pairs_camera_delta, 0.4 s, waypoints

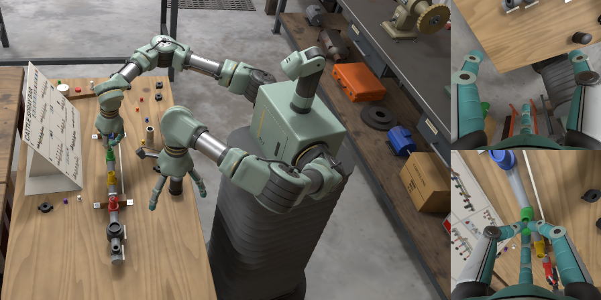R -411 -24 1577, -18 66 73, 77 56 -31, 5, tips 0 -10 146, 10 6 146, -9 5 146. L -141 104 1212, -13 70 70, -39 -69 61, 142, tips 0 82 147, 71 -41 147, -71 -41 147. Base. Camera 2154, 13 -70 -70

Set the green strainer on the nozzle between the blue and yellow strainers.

R: position x=-1 y=-1 z=+0 rotation rx=-2.7 ry=+1.9 rz=-2.3 grip=-5 thumb thumb_x=+0 thumb_y=+7 thumb_z=-3 index index_x=-10 index_y=-5 index_z=-5 middle middle_x=+11 middle_y=-5 middle_z=-6 | L: position x=+0 y=+0 z=+0 rotation rx=+0.1 ry=+0.0 rz=+0.0 | base forward=+0 left=+0 turn_left=+0.0
